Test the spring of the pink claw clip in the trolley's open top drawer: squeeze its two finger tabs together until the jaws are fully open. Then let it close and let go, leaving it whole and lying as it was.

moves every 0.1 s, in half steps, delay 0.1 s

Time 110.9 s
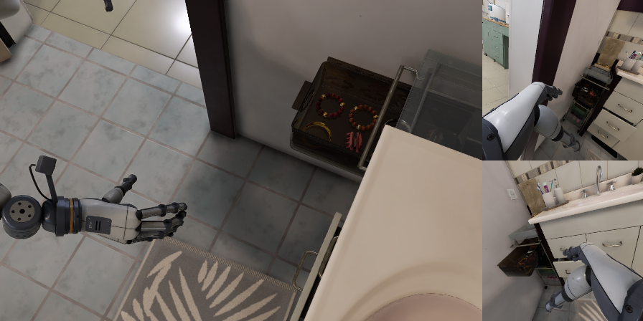C564 R453710330552559562581488443096t515488623i521606624m504606625r487607622l472604602e355662345 L432709449546553429412517456096t515512623i521394624m504394625r487393622l472396602e329666492

hold
Rm500498500
Ri498500500m500481499r500489501l500498501
Ri496500500m500456485r500458494l502476507
Ri495500500m502446462r502437467l506446496
Rm502461457r503451448l507440468
Ri498500500m502484470l505463455
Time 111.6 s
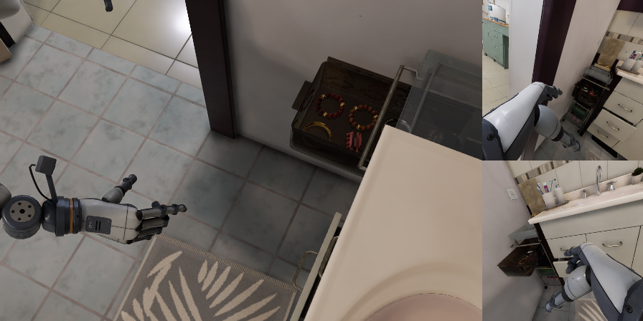C564 R453710330552559562581488443076t515488623i517605624m505552598r489549601l476560605e355662345 L432709449546554429412517456096t515512623i521394624m504394625r487393622l472396602e329666492

Rl501490466
Rm500499494
Rm500500496r500500498l500502495
Rr500501496l501501497e501508509
Rr500501496e505518523
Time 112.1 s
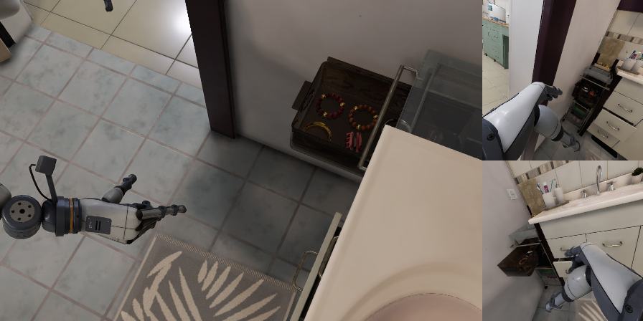C564 R453710330552559562581488443072t515488623i515606624m506544575r490539569l478539561e355662345 L432709449546553429412517456096t515512623i521394624m504394625r487393622l472396602e329666492

Rr500500498l500500499e509526532
Rr500500499e513528535
R517498511494500502500t500511502i500489502e512522523
R545494528483498504500e512510500
R564490540477496505500t500514501i500486501e514500477
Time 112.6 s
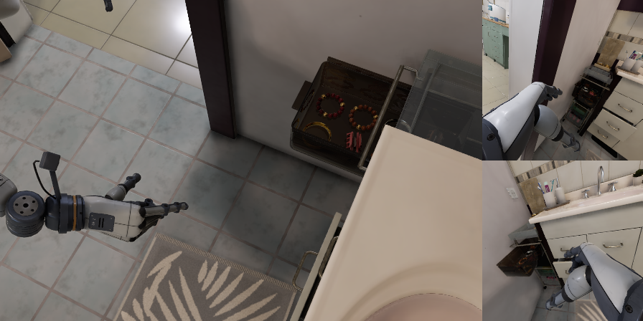C564 R456710332552561560582486444062t515494625i515598626m506544575r490540566l479539560e357667352 L432709449546554429412517456096t515512623i521394624m504394625r487393622l472396602e329666492

R567488540474498505500t500510500i500489500e517494460
R567488540474498505500t500509499i500490499e523490451
R566486543474496505500t500509499i500490499
R569486544473496503500t500510500i500495500
R570488542473498503500t500504500i500495500e562554536
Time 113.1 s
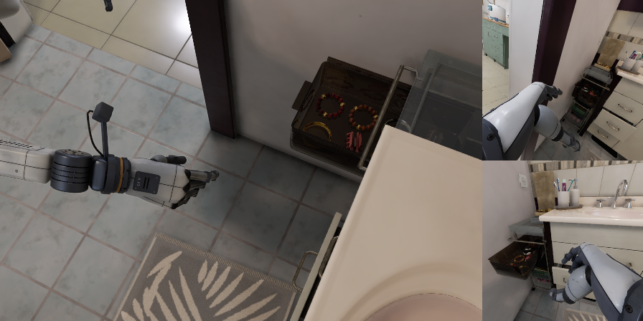C564 R474707343547576546584477451037t515510624i515581625m506544575r490540566l479539560e364668344 L432709449546554429412517456096t515512623i521394624m504394625r487393622l472396602e329666492

R579488549470498505500t500503500e574548526
R584488553468496506500t500501500e585538514
R590484554466496506500t501511499i501488499m500500498r500500498l500500498e597536521
R587486553466498506500t500501500i500499500m500500499r499500500l501500500e599532536
R587486553466498506500i499503500r500500501e603526545
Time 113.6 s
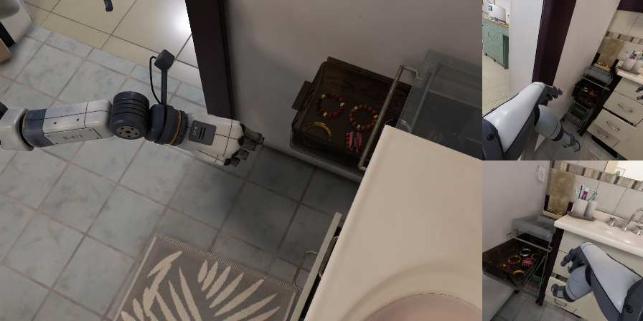C564 R496704356542588524587469462023t516520624i516572625m506544573r490540565l479539559e385680351 L432709449546554429412517456096t515512623i521394624m504394625r487393622l472396602e329666492

R587486553466496506500m500500501r500500501l500500501e604514550
R588484555467496505500e602504551
R588484558467496505500
R588486558467496505500
R589486559467494505500e599470536
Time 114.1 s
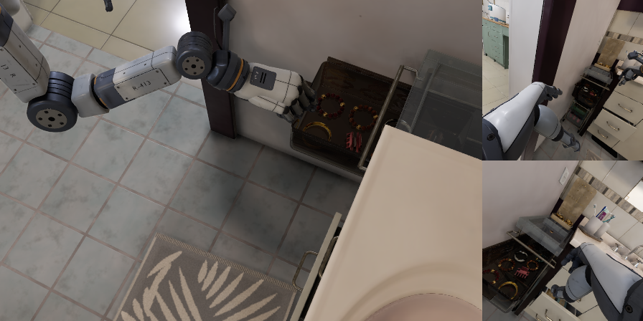C564 R520700370537593497590464475030t515516624i515577625m506544574r490540566l478539560e413683364 L432709449546554429412517456096t515512623i521394624m504394625r487393622l472396602e329666492

R588486558467494505500e600460528
R583486551472498504500e589454538
R574486545484498501500
R557490537e553462527
R528496518e527480509
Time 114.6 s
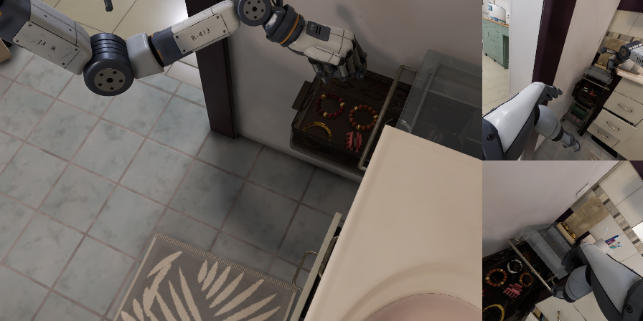C564 R541697383533591476592463486030t515516624i515577625m506544574r490540566l478539560e437672374 L432709449546554429412517456096t515512623i521394624m504394625r487393622l472396602e329666492

hold
R500502500
hold
L500502500
R500508500e499508498 L500508500e500508500
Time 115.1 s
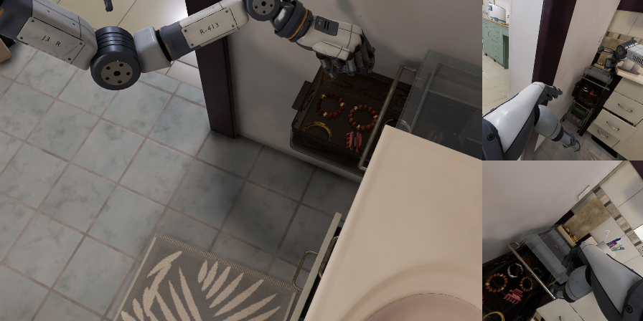C564 R543697384534591477592462486030t515516624i515577625m506544574r490540566l478539560e441670376 L432709449546553429412517456096t515512623i521394624m504394625r487393622l472396602e329666492

R500518500e500518500 L500518500e500518500
R500530500e500530500 L500528500e500530500
R500540500e500540500 L500538500e500538500
R500550500e498544501 L500548500e501546497
R500554500e498544501 L500554500e502546496
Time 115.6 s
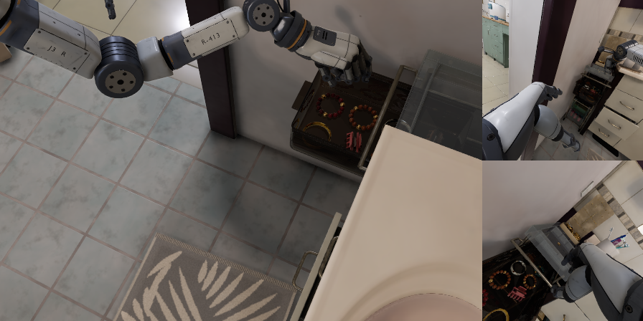C564 R543704384534591477592462486030t515516624i515577625m506544574r490540566l478539560e441676375 L432717449546553429412517456096t515512623i521394624m504394625r487393622l472396602e329672492

R498548501e498542501 L500548500e501544497
R500540500e500540500 L500542500e500540500
R500536500e502540499 L500538500e500540500
R500538500e502540499 L500538500e500540500
R500542500e500542500 L500542500e500542500
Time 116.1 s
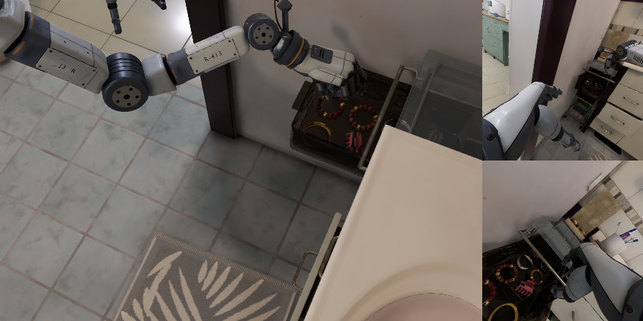C564 R543716384534591477592462486030t515516624i515577625m506544574r490540566l478539560e440687376 L432729449546553429412517456096t515512623i521394624m504394625r487393622l472396602e329684491

R500540500e500542500 L500540500e500542500
R500540500e500540500 L500540500e500540500
R501536502e500538500 L500538500e498538501
R500538500e500538500 L500538500e500538500
R500538500e500540500 L500538500e500538500
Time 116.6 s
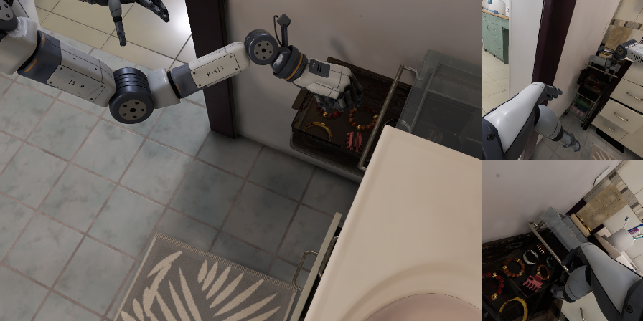C564 R543727384534591477592462486030t515516624i515577625m506544574r490540566l478539560e440698376 L432740449546553429412517456096t515512623i521394624m504394625r487393622l472396602e329695491

R500540500e500540500 L500538500e500540500
R500540500e500542500 L500540500e500540500
R500540500e500540500 L500542500e500540500
R500540500e500540500 L498540501e500540500
R500538500e500540500 L500538500e498540501
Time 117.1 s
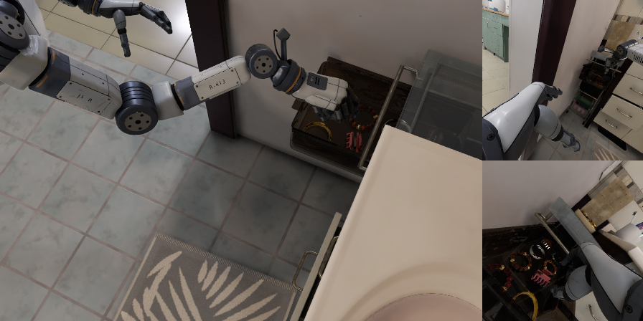C564 R543738384534591477592462486030t515516624i515577625m506544574r490540566l478539560e440709375 L432751449546554429412517456096t515512623i521394624m504394625r487393622l472396602e329706491

R500530500e502540499 L500532500e498538504
R500522500e502532499 L500522500e499530506
L500510500
hold
hold
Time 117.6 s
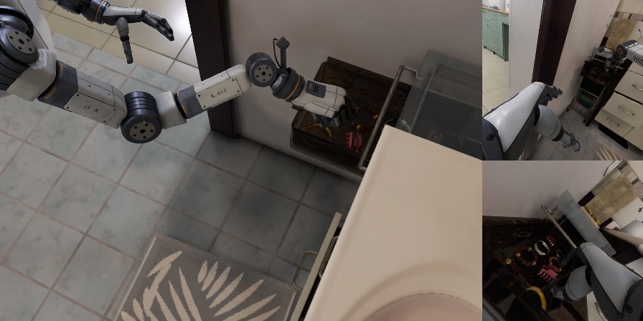C564 R543744384534591477592462486030t515516624i515577625m506544574r490540566l478539560e441718375 L432757449546553429412517456096t515512623i521394624m504394625r487393622l472396602e329714492

hold
hold
R519516492
R535530484
R537534483
R531532485
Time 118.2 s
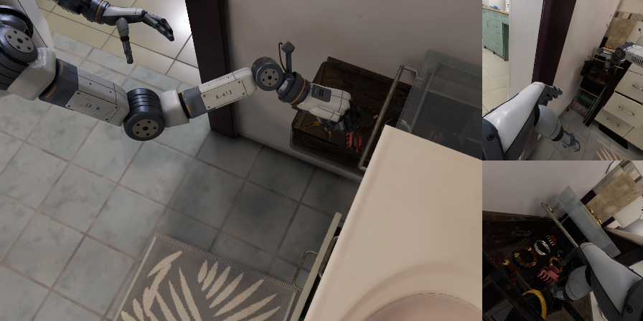C564 R547747382534591477592463486030t515516624i515577625m506544574r490540566l478539560e443715376 L432757449546554429412517456096t515512623i521394624m504394625r487393622l472396602e329714492

R523528488
R516526492
R511520495
R508516497
hold
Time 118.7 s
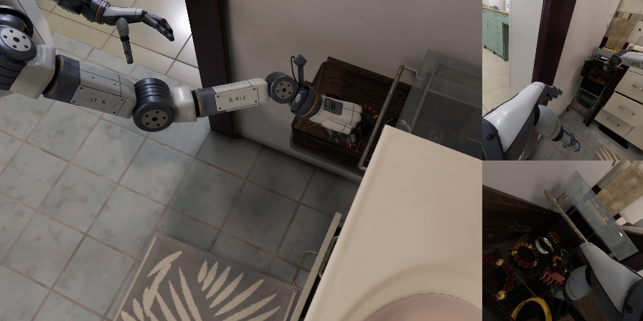C564 R553755379534591477592463486030t515516624i515577625m506544574r490540566l478539560e449709378 L432757449546553429412517456096t515512623i521394624m504394625r487393622l472396602e329714492

hold
R500500500
hold
Rt500506500i500496500
hold
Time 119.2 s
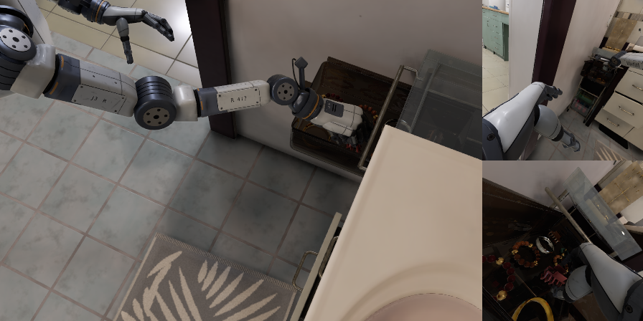C564 R553756379534591477592463486030t515516624i515577625m506544574r490540566l478539560e449709378 L432757449546553429412517456096t515512623i521394624m504394625r487393622l472396602e329714492

Rt500505500i500496500
Rt500504500i500496500
Rt500504500i500496500
Rt500504500i500496500
Rt500504500i500496500
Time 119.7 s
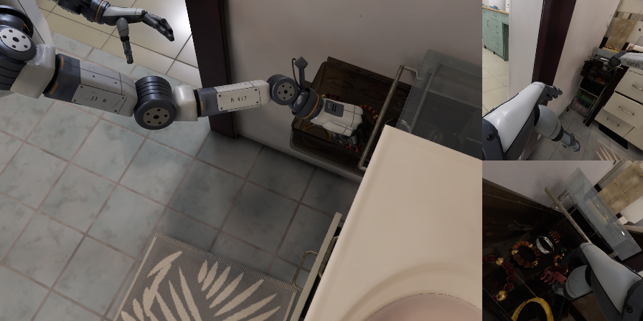C564 R553756379534591477592463486019t515524624i515571625m506544574r490540566l478539560e449709378 L432757449546553429412517456096t515512623i521394624m504394625r487393622l472396602e329714492

Rt500504500i500496500
Rt500504500i500496500
Rt500505500i500501500
Rt500506500
Rt500506500
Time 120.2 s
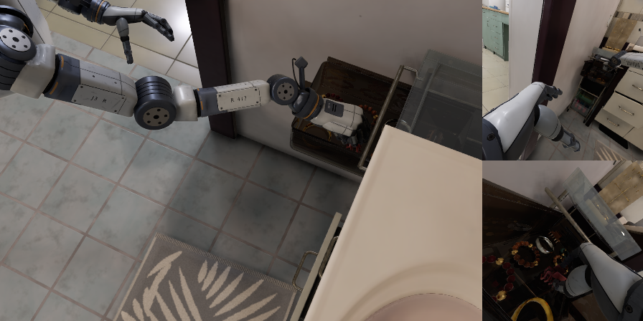C564 R553756379534591477592463486014t515528625i515570626m506544574r490540566l478539560e449709378 L432757449546553429412517456096t515512623i521394624m504394625r487393622l472396602e329714492

Rt500506500
Rt500506499
Rt500504499i500497500
Rt501509497i501489498m500500498r500500498l500500498
Rt501515494i502482495m500500497r500500497l501500497
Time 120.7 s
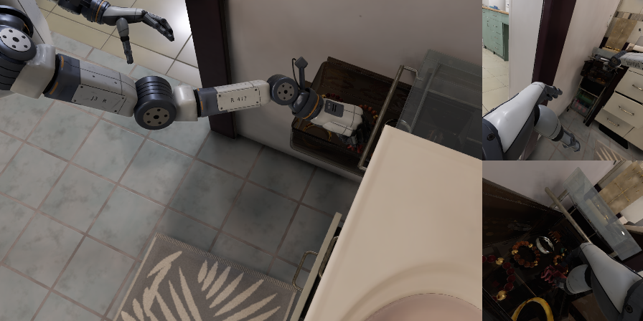C564 R553756379534591477592463486009t515534625i515572626m506544574r490540566l478539560e449709378 L432757449546553429412517456096t515512623i521394624m504394625r487393622l472396602e329714492

Rt502518493i503480494m500500497r500500497
Rt502518493m500500497r500500497l501501497
Ri502484496m500500497r500500497
Ri501486496m500500497r500500497l500500498
Rm500500497r500500497l500500498
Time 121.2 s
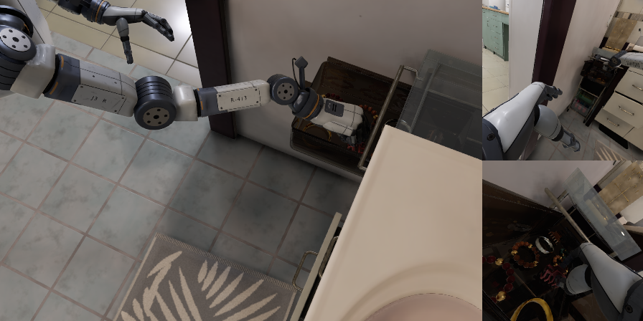C564 R554755379534591477592462486004t516536623i516566624m506544569r490540561l479540555e449708378 L432757449546553429412517456096t515512623i521394624m504394625r487393622l472396602e329714492

hold
Rt501516494i502485496m500500497r500501497l500501498
Rt502522491i503479493m500500497l500501498
Rt503523490i504478492m500500497
Ri504478492m500501498r500501499l500501499
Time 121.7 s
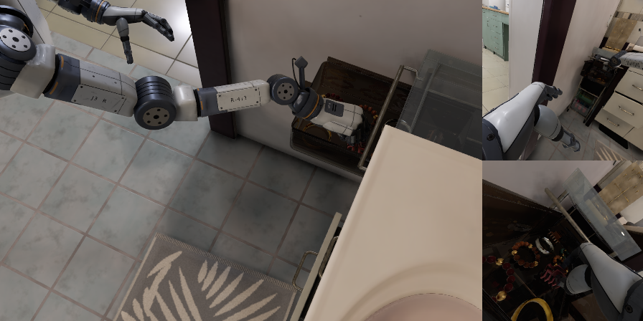C564 R553755379534591477592462486001t515539623i515565624m506544564r490541557l478541552e449709378 L432757449546553429412517456096t515512623i521394624m504394625r487393622l472396602e329714492

Rl500501499
Rt502520492r499501499
Rr499501499
Rt502518493i503481494
Rt501508497i501491498
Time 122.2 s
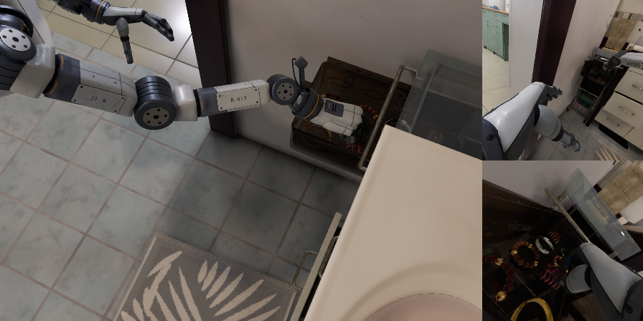C564 R553755379534591477592462486000t516540623i516564624m506545563r490542556l478542551e449709378 L432757449546553429412517456096t515512623i521394624m504394625r487393622l472396602e329714492

Rt500499500i499500500r501499500
Rt500497500i500502500
Rt500496499i500502499
Rt500483500i501510500m500499504r500499502l500499501
Rt500478500i500513500m500498507r500499505l501498505
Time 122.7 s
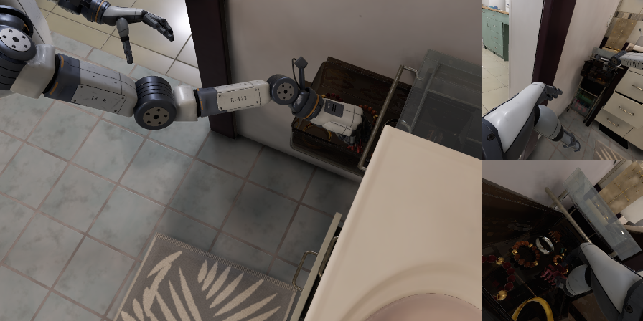C564 R553756379534591477592463486010t515534623i515571625m506545563r491541556l478542551e449709378 L432757449546553429412517456096t515512623i521394624m504394625r487393622l472396602e329714492

Rm500498507l500499504
Rt500493500i500501500m500500506l501498504
Rt500500501i500495501m500501504r499501504l501498503
Ri500495500m500501503l501499503
R497490502r500501503
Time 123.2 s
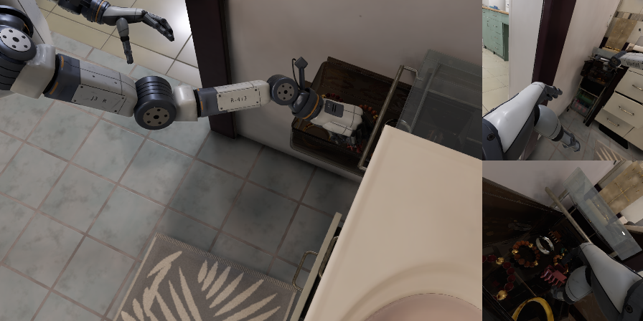C564 R553756379534591477592463486032t515515624i515579626m506544573r490540563l479538557e449709378 L432757449546553429412517456096t515512623i521394624m504394625r487393622l472396602e329714492

R493480504r500500502l500500501
R487468506l500500501
R479458509
R469448511
R461436513
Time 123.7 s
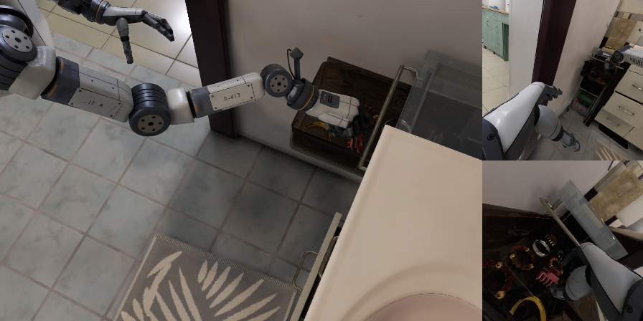C564 R550748381534591477592462486030t515516625i515577625m506544574r490541565l479539559e446712376 L432757449546553429412517456096t515512623i521394624m504394625r487393622l472396602e329714492

R458424513
R461418509
R467420505
R477430501
R489454498
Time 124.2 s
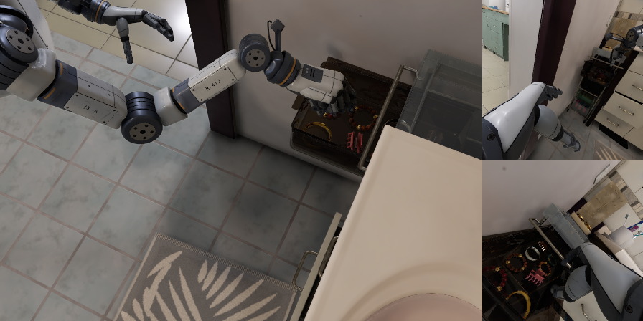C564 R540727383534591477591462486030t515516625i515578625m506544574r490541566l479539559e441717375 L432757449546553429412517456096t515512623i521394624m504394625r487393622l472396602e329714492

R497480499
hold
hold
hold
hold
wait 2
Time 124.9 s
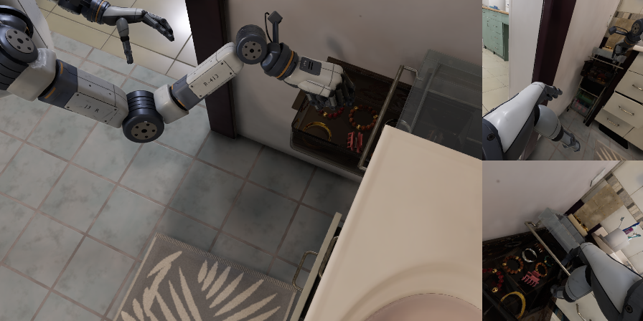C564 R539723383534591477592462486030t515516625i515578625m506544574r490541566l479539559e442716375 L432757449546553429412517456096t515512623i521394624m504394625r487393622l472396602e329714492

hold
hold
hold
hold
hold
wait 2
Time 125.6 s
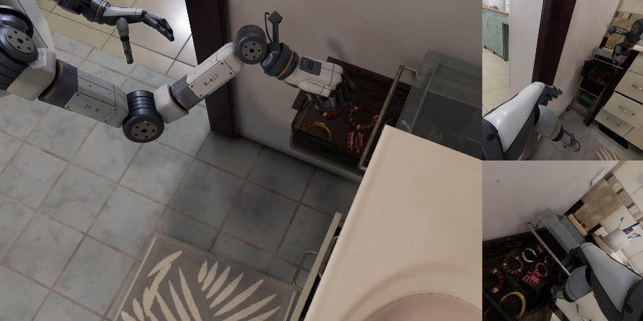C564 R539723383534591477592462486030t515516625i515578625m506544574r490541566l479539559e442716375 L432757449546553429412517456096t515512623i521394624m504394625r487393622l472396602e329714492

done
